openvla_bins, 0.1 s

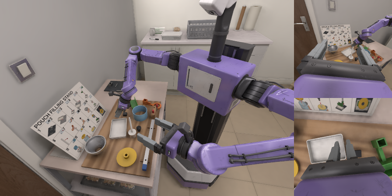R -193 105 919, -44 73 52, -9 -61 79, 22. L 10 114 509, -79 -28 54, 61 -41 68, 94. Base. Camera 710, -6 -78 -62

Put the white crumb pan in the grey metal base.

129 131 130 128 128 128 60 128 128 128 128 128 128 255 128 128 128
